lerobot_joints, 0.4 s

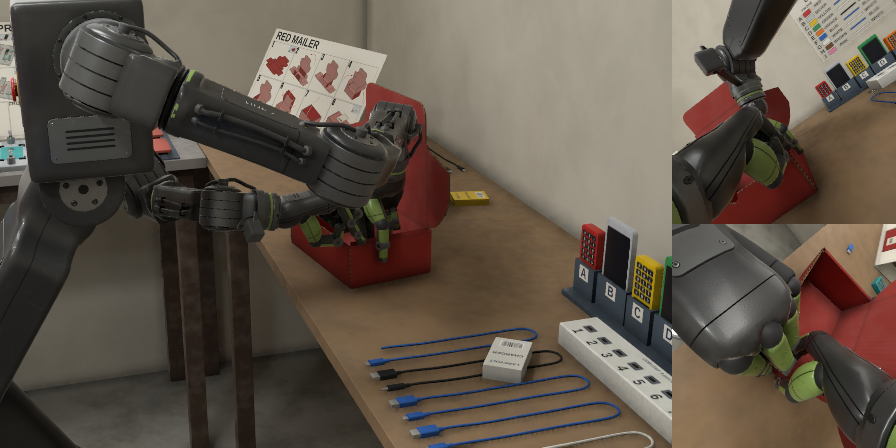R joints 65 17 -81 81 73 -79 -37, 458 -40 846, 6 -43 -90, -13 89 -43, 7, tips 16 36 122, 24 57 123, 7 59 123, -10 43 56, -22 42 51. L joints 12 9 -70 107 -61 -73 75, 414 -50 882, 69 -4 -72, -72 2 -69, 0, tips 21 -45 80, 17 -52 126, 6 -44 75, -10 -40 66, -22 -39 59. Torso joints 456. Base. Camera -49 -1480 1471, 27 90 -35, 96 -29 -1
{"right_j1.pos": 65.1, "right_j2.pos": 17.4, "right_j3.pos": -80.7, "right_j4.pos": 80.7, "right_j5.pos": 73.3, "right_j6.pos": -78.6, "right_j7.pos": -37.1, "right_grip.pos": 7, "right_thumb_x.pos": 16.3, "right_thumb_y.pos": 36.0, "right_thumb_z.pos": 122.3, "right_index_x.pos": 23.8, "right_index_y.pos": 56.5, "right_index_z.pos": 123.2, "right_middle_x.pos": 6.7, "right_middle_y.pos": 58.9, "right_middle_z.pos": 123.0, "right_ring_x.pos": -9.7, "right_ring_y.pos": 43.4, "right_ring_z.pos": 55.8, "right_little_x.pos": -21.6, "right_little_y.pos": 42.1, "right_little_z.pos": 50.9, "left_j1.pos": 12.2, "left_j2.pos": 9.3, "left_j3.pos": -69.6, "left_j4.pos": 107.2, "left_j5.pos": -61.0, "left_j6.pos": -72.6, "left_j7.pos": 74.7, "left_grip.pos": 0, "left_thumb_x.pos": 20.9, "left_thumb_y.pos": -44.6, "left_thumb_z.pos": 80.5, "left_index_x.pos": 16.9, "left_index_y.pos": -51.6, "left_index_z.pos": 125.6, "left_middle_x.pos": 6.1, "left_middle_y.pos": -43.6, "left_middle_z.pos": 74.5, "left_ring_x.pos": -10.2, "left_ring_y.pos": -40.4, "left_ring_z.pos": 66.3, "left_little_x.pos": -21.9, "left_little_y.pos": -38.5, "left_little_z.pos": 59.3, "t1.pos": 456.4, "forward.pos": 0.0, "left.pos": 0.0, "turn_left.pos": 0.0}

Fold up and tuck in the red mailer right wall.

{"right_j1.pos": 65.0, "right_j2.pos": 16.8, "right_j3.pos": -81.8, "right_j4.pos": 79.8, "right_j5.pos": 72.5, "right_j6.pos": -79.3, "right_j7.pos": -36.9, "right_grip.pos": 1, "right_thumb_x.pos": 21.7, "right_thumb_y.pos": 72.2, "right_thumb_z.pos": 103.3, "right_index_x.pos": 20.2, "right_index_y.pos": 39.7, "right_index_z.pos": 115.4, "right_middle_x.pos": 4.9, "right_middle_y.pos": 41.2, "right_middle_z.pos": 114.2, "right_ring_x.pos": -9.8, "right_ring_y.pos": 43.6, "right_ring_z.pos": 55.5, "right_little_x.pos": -21.3, "right_little_y.pos": 42.1, "right_little_z.pos": 51.0, "left_j1.pos": 11.9, "left_j2.pos": 9.8, "left_j3.pos": -69.4, "left_j4.pos": 106.1, "left_j5.pos": -60.2, "left_j6.pos": -72.7, "left_j7.pos": 75.1, "left_grip.pos": 0, "left_thumb_x.pos": 20.8, "left_thumb_y.pos": -44.5, "left_thumb_z.pos": 80.4, "left_index_x.pos": 20.0, "left_index_y.pos": -33.8, "left_index_z.pos": 118.0, "left_middle_x.pos": 5.9, "left_middle_y.pos": -43.1, "left_middle_z.pos": 74.2, "left_ring_x.pos": -10.2, "left_ring_y.pos": -40.5, "left_ring_z.pos": 66.2, "left_little_x.pos": -21.8, "left_little_y.pos": -38.5, "left_little_z.pos": 59.2, "t1.pos": 455.7, "forward.pos": 0.0, "left.pos": -0.1, "turn_left.pos": 0.0}
